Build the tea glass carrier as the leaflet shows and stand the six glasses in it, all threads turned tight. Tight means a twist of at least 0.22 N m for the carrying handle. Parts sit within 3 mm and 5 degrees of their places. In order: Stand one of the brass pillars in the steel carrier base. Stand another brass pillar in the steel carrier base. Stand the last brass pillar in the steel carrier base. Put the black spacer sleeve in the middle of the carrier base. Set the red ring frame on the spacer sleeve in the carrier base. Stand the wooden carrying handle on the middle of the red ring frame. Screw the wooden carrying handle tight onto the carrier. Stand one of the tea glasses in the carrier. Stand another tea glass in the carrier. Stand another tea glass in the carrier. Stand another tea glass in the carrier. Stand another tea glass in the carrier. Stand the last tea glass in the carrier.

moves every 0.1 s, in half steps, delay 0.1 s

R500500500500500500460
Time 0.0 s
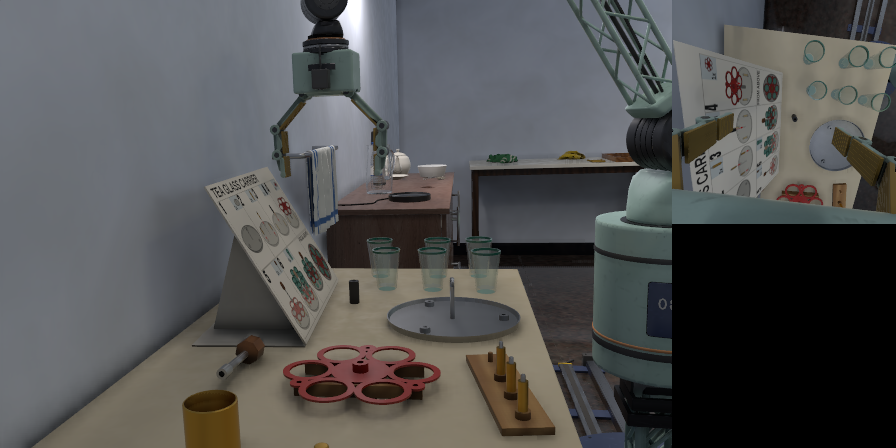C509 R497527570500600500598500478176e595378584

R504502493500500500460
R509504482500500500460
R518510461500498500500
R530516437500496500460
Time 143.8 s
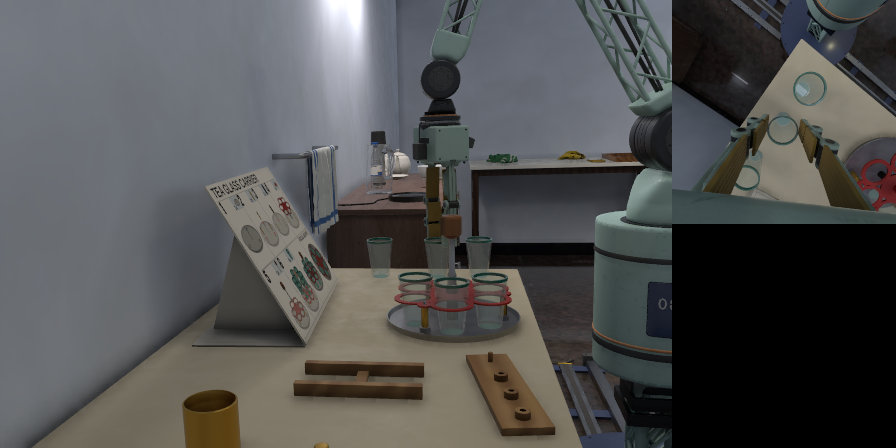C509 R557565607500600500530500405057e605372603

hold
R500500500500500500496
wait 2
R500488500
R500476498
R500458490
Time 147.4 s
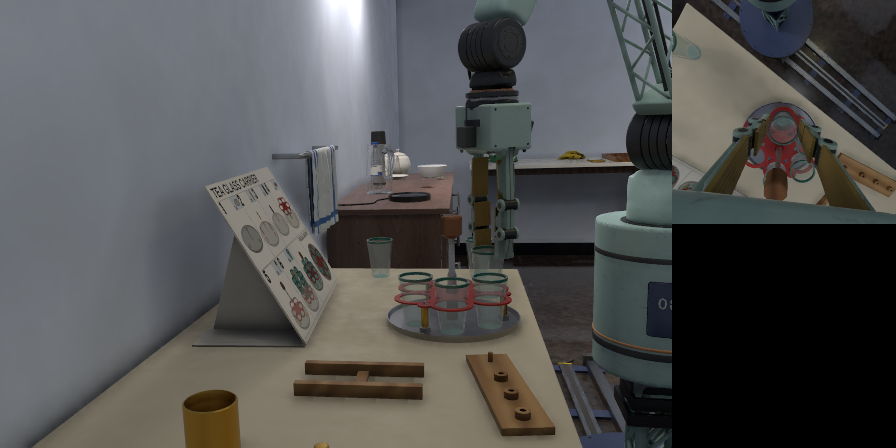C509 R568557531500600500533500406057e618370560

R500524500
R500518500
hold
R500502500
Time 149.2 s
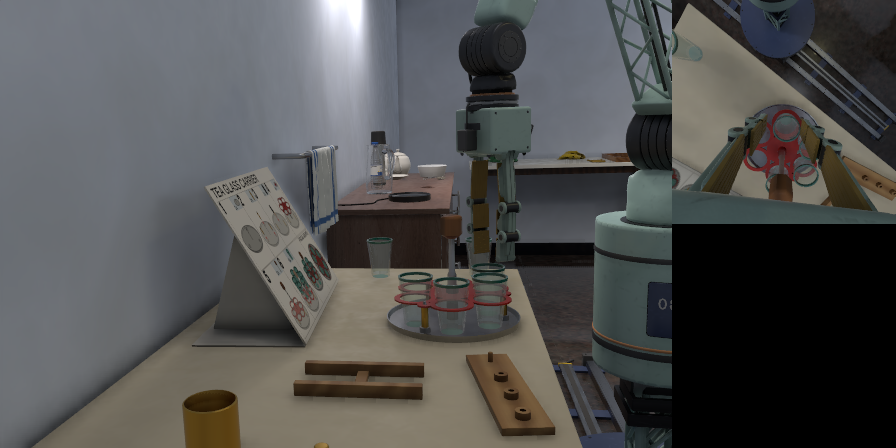C509 R569556535500600500533500406067e620369563

R516500609503490495500
R518500611505490495500
R518500611505490495500
R518500611508490494500
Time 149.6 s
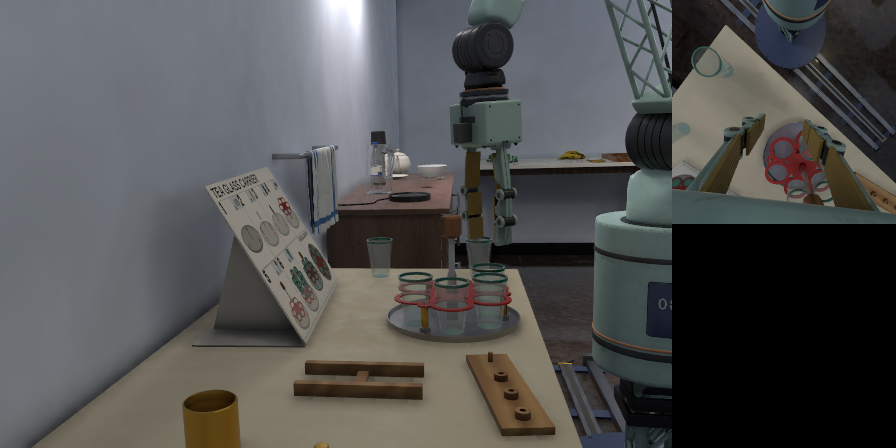C509 R572554560504600500541498409075e622365579

R518500611508490494500
R518500611510490494500
R520500612509490496500
R516500609509490496500
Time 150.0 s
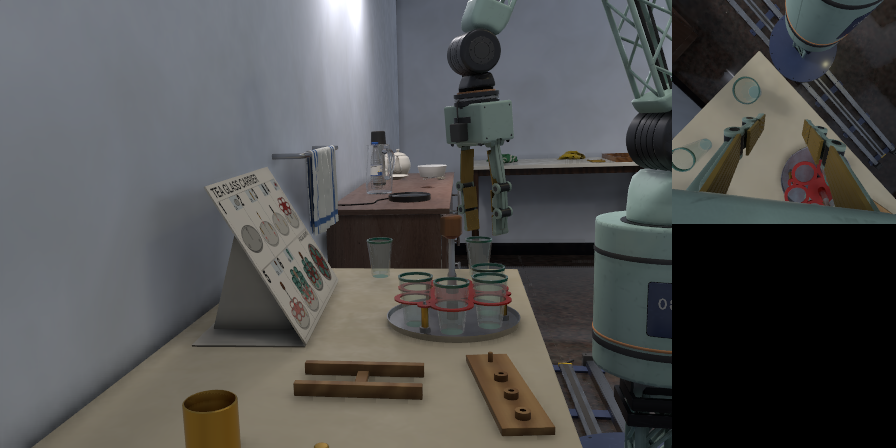C509 R576554581507600501547498412075e623364588

R515502598510492494500
R513506581510494494500
R508516551509494496500
R506520524
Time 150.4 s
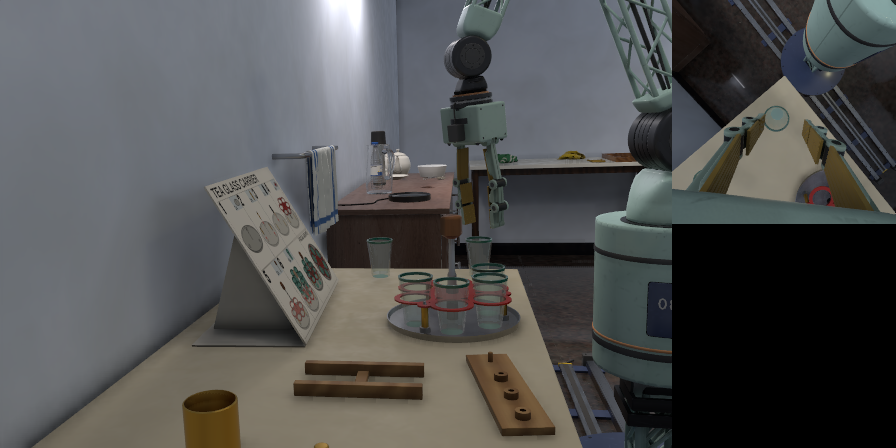C509 R579554601510599503552498415075e623364598

R501520506
R500512502
R500506500
hold
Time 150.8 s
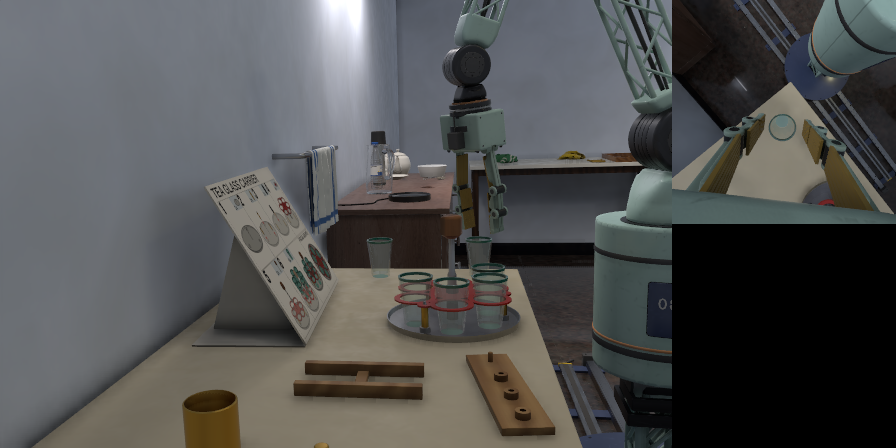C509 R579558604511599506554499416075e618366598

hold
hold
R500508500
R500516500
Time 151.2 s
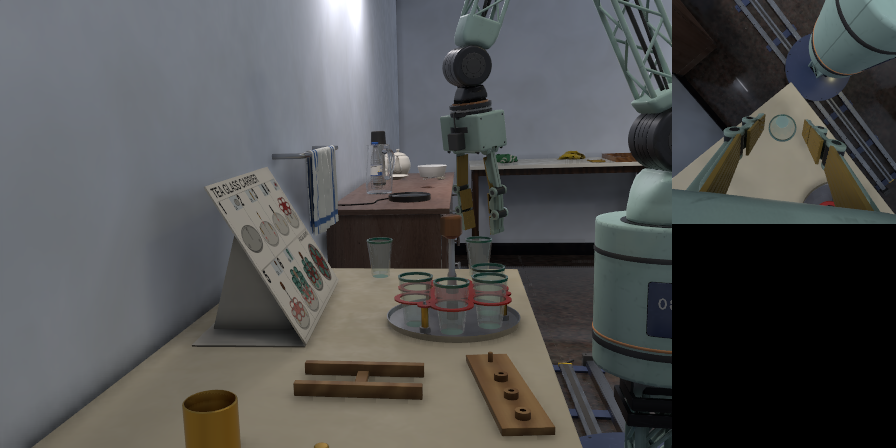C509 R579558604510599507554500416075e618366598

R500522502
R500524502
R500522500
R500516500
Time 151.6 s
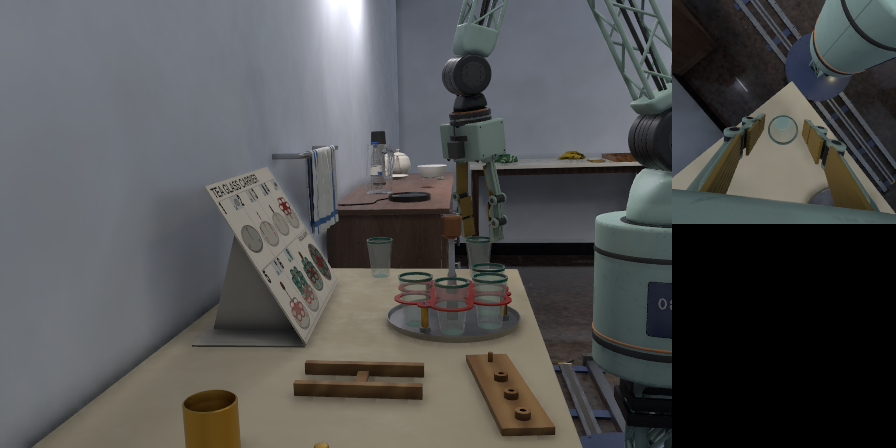C509 R579564605511599507554500416075e611369598

hold
R500502500
hold
R500500500500500500479
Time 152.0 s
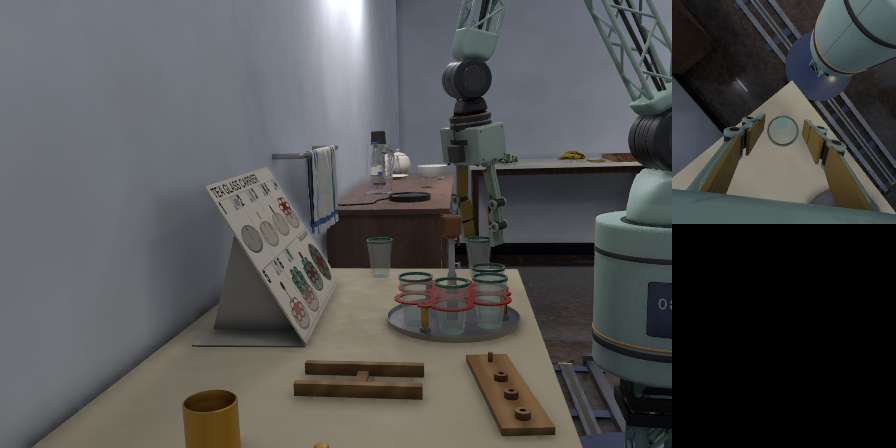C509 R579565605511599507554500416075e610369598

hold
hold
hold
hold
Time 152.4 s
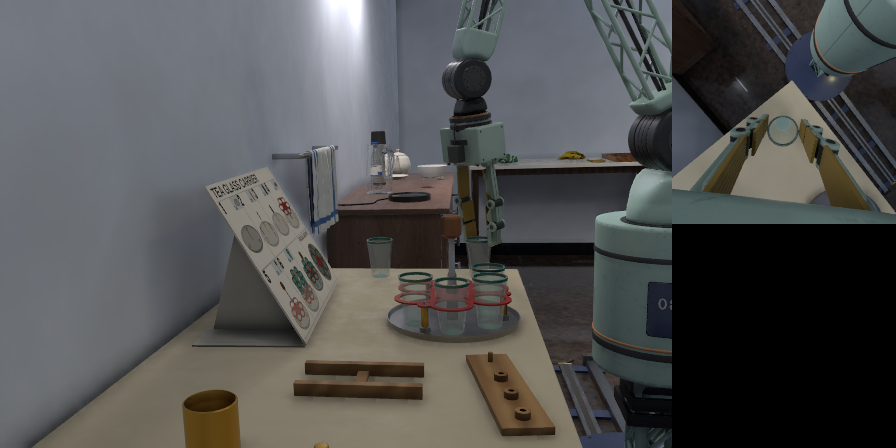C509 R579564605511599507554500416057e610369598

hold
hold
R500500500500500500496
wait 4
R500488500
R499474498
R497456489500496500500
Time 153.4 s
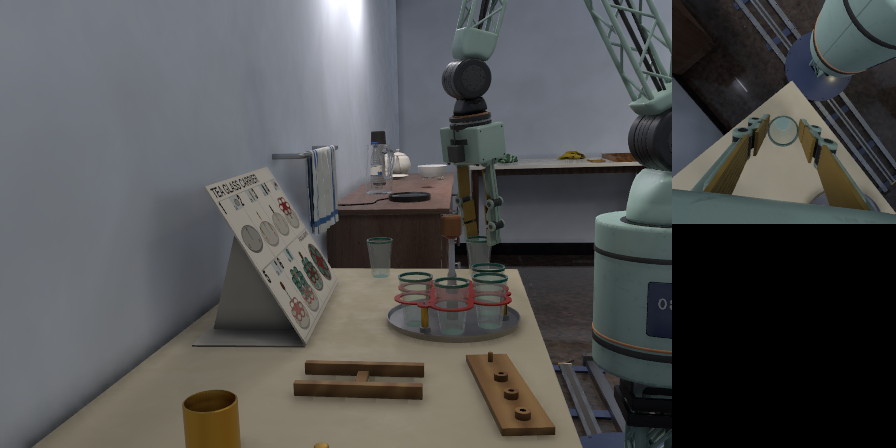C509 R579564605511599507554500416057e611369598

R487448476500490500500
R477452449500480500500
R465468424500472500500
R460480410498466500500
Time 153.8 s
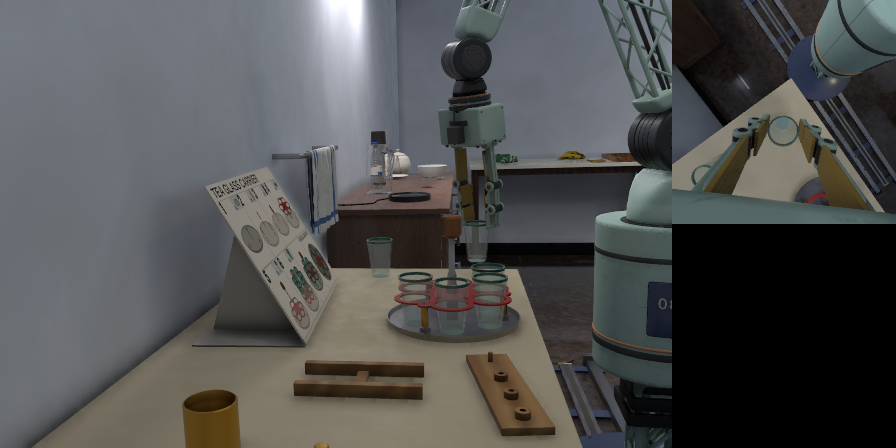C509 R577553599509599508560501420057e622364594

R459484406496464499500
R459486406494464499500
R457486405494464501500
R457486405494464501500
